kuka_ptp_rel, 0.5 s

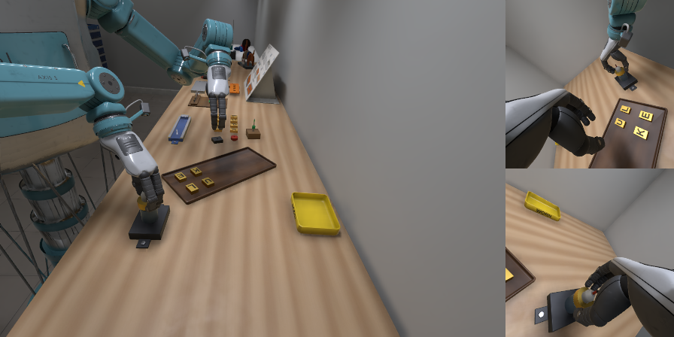R joints 80 9 -105 104 39 -95 119, 426 -6 79, 0 0 -100, 95 -30 0, 42, tips 15 18 124, 21 76 125, 4 75 125. L joints 26 45 -12 119 66 -85 -13, 429 243 170, 0 0 -100, -66 76 0, 33, tips 15 -22 125, 21 -70 125, 4 -71 125. Torso joints 386. Base. Camera 776 -279 423, -33 78 -53, 89 45 9

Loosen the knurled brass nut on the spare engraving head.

R: PTP_REL {A1 -0.44, A2 0.04, A3 -0.30, A4 -0.27, A5 -0.50, A6 0.32, A7 0.08}
R: GRIP(37.4)
R: SET_thumb({thumb_x 0.2, thumb_y 2.5, thumb_z -0.3})
R: SET_index({index_x 0.0, index_y -4.1, index_z -0.1})
R: SET_middle({middle_x 0.0, middle_y -4.6, middle_z -0.2})
L: GRIP(33.0)
